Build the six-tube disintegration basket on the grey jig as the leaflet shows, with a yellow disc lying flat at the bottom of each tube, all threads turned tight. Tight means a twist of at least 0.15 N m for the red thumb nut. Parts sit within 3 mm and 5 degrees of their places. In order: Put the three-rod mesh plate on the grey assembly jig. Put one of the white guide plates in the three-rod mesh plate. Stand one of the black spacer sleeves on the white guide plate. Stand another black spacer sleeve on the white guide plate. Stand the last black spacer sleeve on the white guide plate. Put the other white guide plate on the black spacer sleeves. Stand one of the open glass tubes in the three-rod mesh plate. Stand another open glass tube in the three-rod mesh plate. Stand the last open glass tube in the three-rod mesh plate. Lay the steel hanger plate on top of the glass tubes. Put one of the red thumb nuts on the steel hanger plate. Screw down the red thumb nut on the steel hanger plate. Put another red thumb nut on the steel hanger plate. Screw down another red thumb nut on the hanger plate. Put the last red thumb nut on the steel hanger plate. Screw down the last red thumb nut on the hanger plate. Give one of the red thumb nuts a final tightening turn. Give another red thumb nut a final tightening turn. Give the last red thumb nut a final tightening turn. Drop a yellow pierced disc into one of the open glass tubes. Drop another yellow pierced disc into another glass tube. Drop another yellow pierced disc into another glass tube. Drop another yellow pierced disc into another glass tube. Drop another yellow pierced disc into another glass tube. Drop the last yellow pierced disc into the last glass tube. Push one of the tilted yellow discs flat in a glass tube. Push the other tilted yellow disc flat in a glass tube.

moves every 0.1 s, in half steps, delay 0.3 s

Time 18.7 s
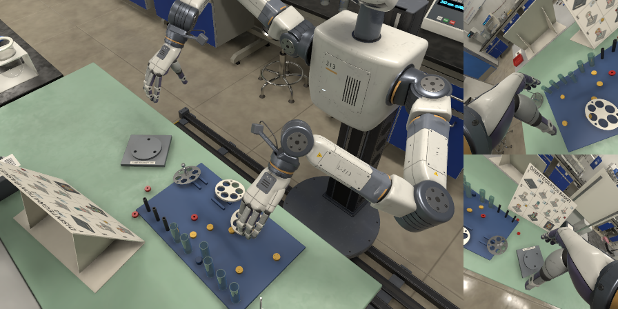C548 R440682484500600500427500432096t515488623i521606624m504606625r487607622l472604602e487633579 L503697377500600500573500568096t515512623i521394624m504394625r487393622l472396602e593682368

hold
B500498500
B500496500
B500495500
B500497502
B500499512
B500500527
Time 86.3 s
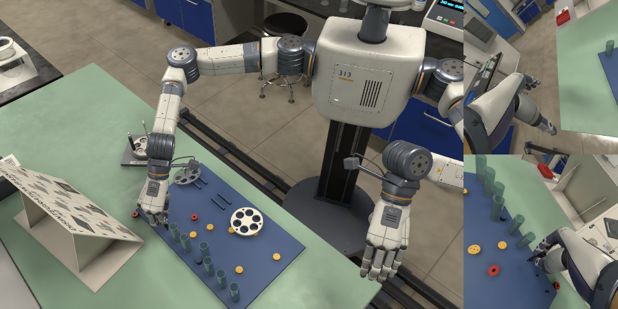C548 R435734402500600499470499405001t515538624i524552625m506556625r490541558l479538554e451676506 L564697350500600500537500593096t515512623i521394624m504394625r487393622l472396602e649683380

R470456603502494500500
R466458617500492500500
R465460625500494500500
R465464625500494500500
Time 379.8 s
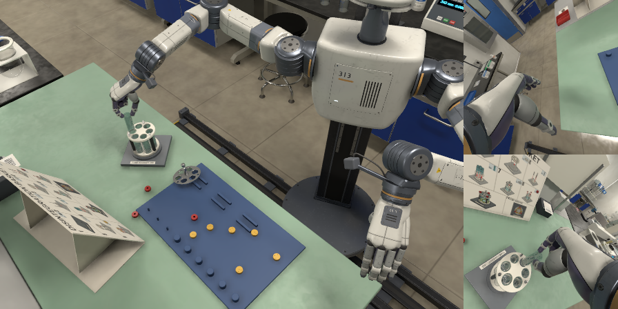C548 R399708488491600500405491469009t516531623i516565625m507545563r490543556l478542551e475662564 L564697350500600500537500593096t515512623i521394624m504394625r487393622l472396602e649683380

R500492500
R500488500
hold
hold
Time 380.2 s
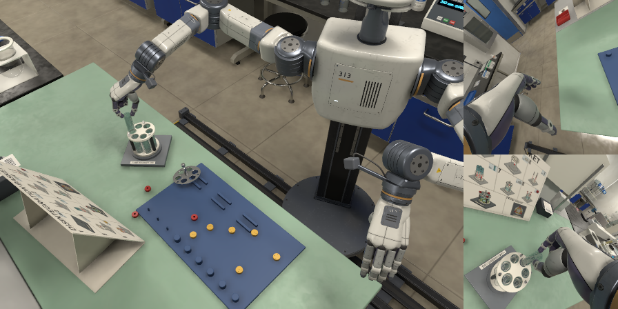C548 R399708488491600500405491469009t516531623i515565625m507545563r490543556l478542551e475662564 L564697350500600500537500593096t515512623i521394624m504394625r487393622l472396602e649683380

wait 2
R502500498
R504502498498500500500
R504504498
R502508500
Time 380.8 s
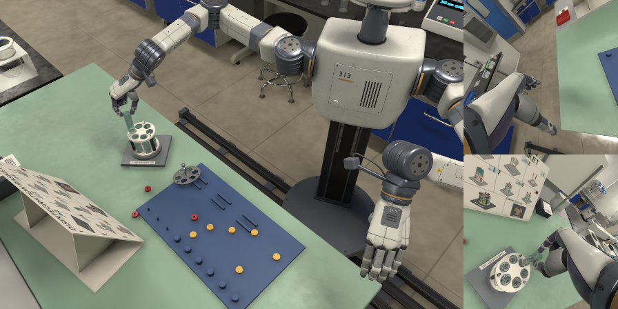C548 R399706488491600500405491469009t516531624i515565625m507545563r490543556l478542551e475661564 L564697350500600500537500593096t515512623i521394624m504394625r487393622l472396602e649683380

R500510500
R500510500
R500510500
R500510500
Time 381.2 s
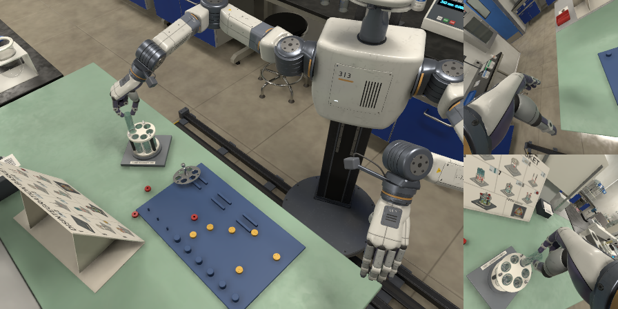C548 R400707487491600499405491469009t516531624i515565625m507545563r490543556l478542551e475661565 L564697350500600500537500593096t515512623i521394624m504394625r487393622l472396602e649683380

R500498500
hold
hold
hold
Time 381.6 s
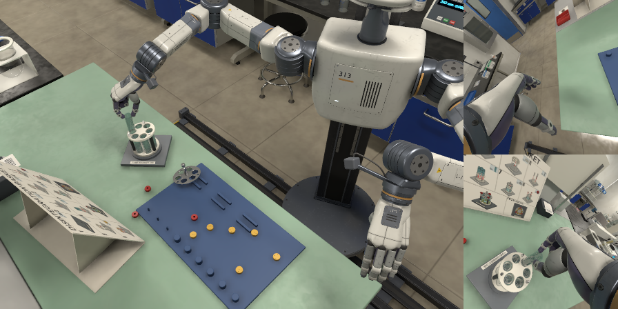C548 R400708487490600498405490469009t516531624i515565625m507545563r490543556l478542551e475661565 L564697350500600500537500593096t515512623i521394624m504394625r487393622l472396602e649683380

hold
hold
hold
hold
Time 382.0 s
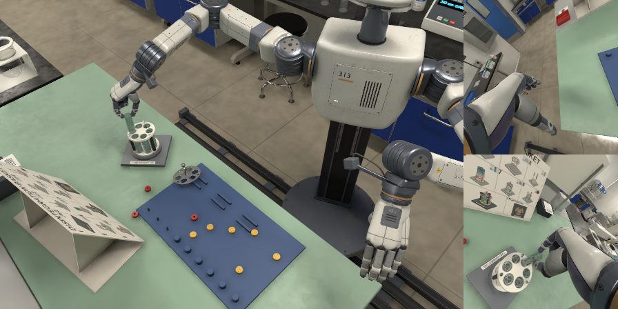C548 R400708487491600499405491469009t516531624i515565625m507545563r490543556l478542551e475661565 L564697350500600500537500593096t515512623i521394624m504394625r487393622l472396602e648683380

hold
R500494500
R500488500
hold
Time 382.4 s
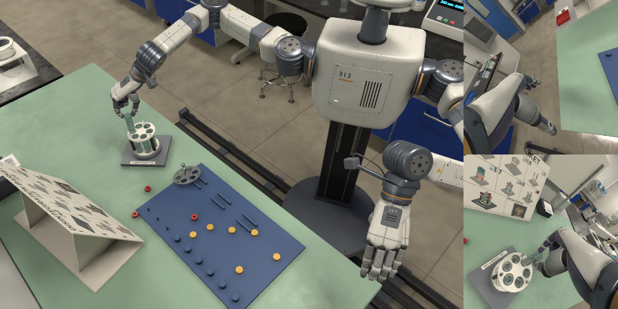C548 R400708487491600499405491469009t516531624i515565625m507545563r490543556l478542551e475661565 L564697350500600500537500593096t515512623i521394624m504394625r487393622l472396602e649683380

R500494500
hold
Rt499511497i502488497
hold
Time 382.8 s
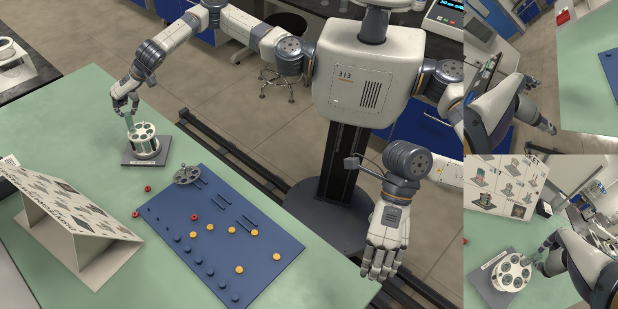C548 R400706487491600499405491469009t516531624i515565625m507545563r490543556l478542551e475661565 L564697350500600500537500593096t515512623i521394624m504394625r487393622l472396602e649683380

R498500500
R494500502
R494504502
R496508500502502500500
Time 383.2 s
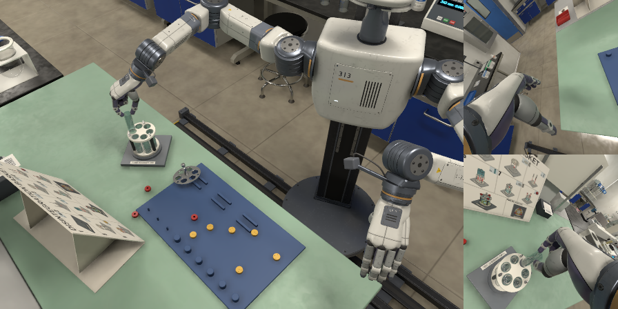C548 R400706487491600499405491469009t514531624i515565625m507545563r490543556l478542551e475661565 L564697350500600500537500593096t515512623i521394624m504394625r487393622l472396602e649683380

R498510500t502511497
R500510500
R500510500
R502510500
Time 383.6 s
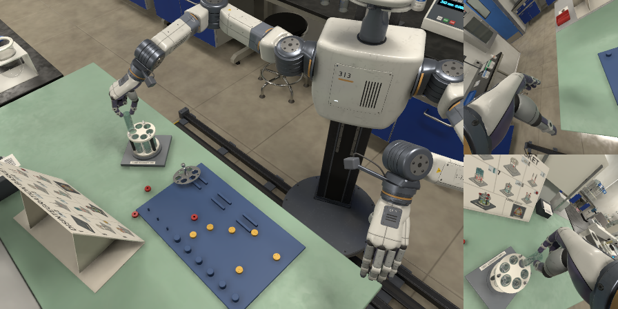C548 R399707487491600499405491470009t514531624i516565625m507545563r490543556l478542551e474661564 L564697350500600500537500593096t515512623i521394624m504394625r487393622l472396602e649683380

R500498500
R498496500500500500500
R498498500
hold
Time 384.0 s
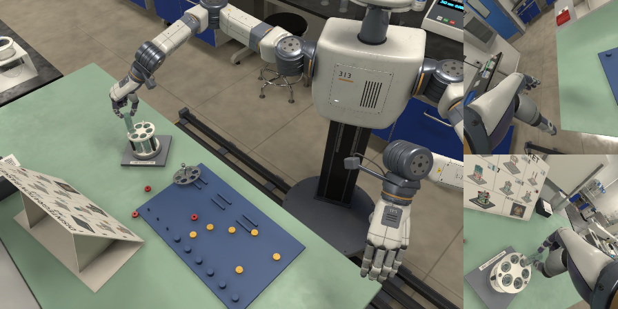C548 R399708487490600499405491470009t514530624i516564625m507545563r490543556l478542551e474661564 L564697350500600500537500593096t515512623i521394624m504394625r487393622l472396602e649683380

hold
hold
hold
R500494500
